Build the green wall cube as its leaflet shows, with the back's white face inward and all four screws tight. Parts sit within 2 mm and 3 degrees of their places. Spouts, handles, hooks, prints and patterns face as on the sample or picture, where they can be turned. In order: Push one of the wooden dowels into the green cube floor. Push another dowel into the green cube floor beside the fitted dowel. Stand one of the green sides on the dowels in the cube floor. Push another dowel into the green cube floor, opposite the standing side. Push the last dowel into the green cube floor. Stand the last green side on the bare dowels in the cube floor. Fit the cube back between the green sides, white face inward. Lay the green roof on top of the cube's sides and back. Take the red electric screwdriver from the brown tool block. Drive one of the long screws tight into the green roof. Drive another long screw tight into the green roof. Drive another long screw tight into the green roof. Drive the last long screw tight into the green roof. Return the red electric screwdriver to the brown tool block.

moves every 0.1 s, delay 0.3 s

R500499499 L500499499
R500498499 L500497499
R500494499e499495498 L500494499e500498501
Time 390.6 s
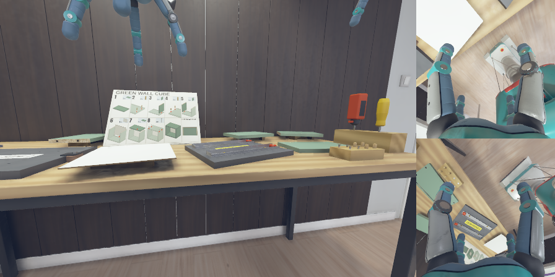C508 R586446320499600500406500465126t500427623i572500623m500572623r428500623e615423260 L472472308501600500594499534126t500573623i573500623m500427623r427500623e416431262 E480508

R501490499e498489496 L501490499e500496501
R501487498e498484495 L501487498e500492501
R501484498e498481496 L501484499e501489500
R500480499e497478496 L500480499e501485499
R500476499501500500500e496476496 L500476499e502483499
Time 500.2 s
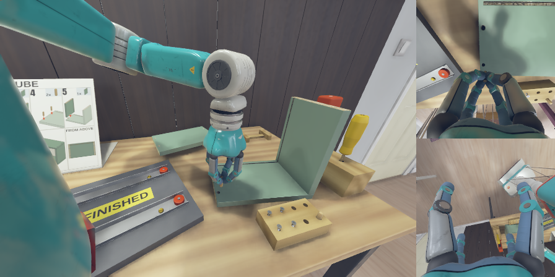C526 R619441187500600501430500571126t500427623i572500623m500572623r428500623e570411139 L506556314500600500562500578002t500507623i509500623m500491623r493500623e445490349 E546526

hold
L500506500
L501511501
L501511501
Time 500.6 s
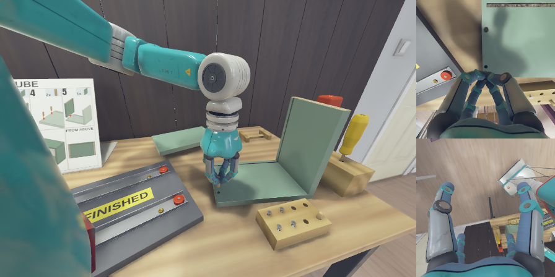C526 R619441187500600501430500571126t500427623i572500623m500572623r428500623e570411139 L506557314500600500563500578002t500507623i509500623m500491623r493500623e443490349 E546526

L500507501
L499506500
L499505499
L500505499
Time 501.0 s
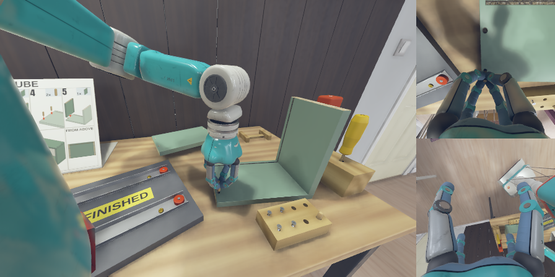C526 R619441187500600501430500571126t500427623i572500623m500572623r428500623e570411139 L506561315500600500563500578002t500507623i509500623m500491623r493500623e444492348 E546526

L500505500
L500504500i482500488m501519489r516500490
Lm501519489
Lm501519489
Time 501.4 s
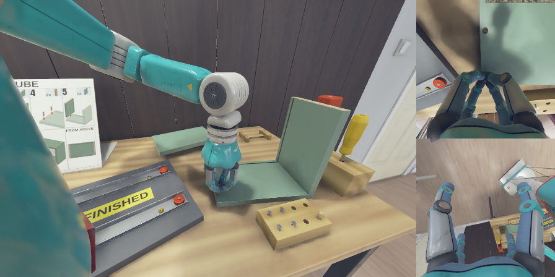C526 R619441187500600501430500571126t500427623i572500623m500572623r428500623e570411140 L506563315500600500563500578002t500507623i509500623m500491623r493500623e444494348 E546526

Lm501519488
Lt500491495i486500492m501515492r512500493
L500501500t500497499i495500498m500505498r504500498
L500500500t500501500i501500500m500499500r499500500
L499499500t500502500i502500500m500498500r498500500
L499497500t500503499i503500499m500497499r497500499
L499493499t500504500i504500500m500496500r496500500
L499488499t500503500i503500500m500497500
L499486499t500502500i501500500m500498500
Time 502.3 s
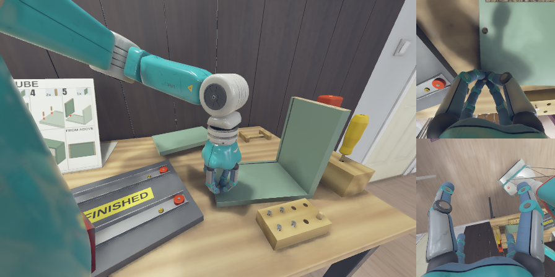C526 R619441187500600501430500571126t500427623i572500623m500572623r428500623e570411139 L506564315500600500563500578006t500509623i511500623m500489624r491500623e443494348 E546526

L499486499t500501500
L499491499t500501500r499500500
Lt500501500
Lr499500500
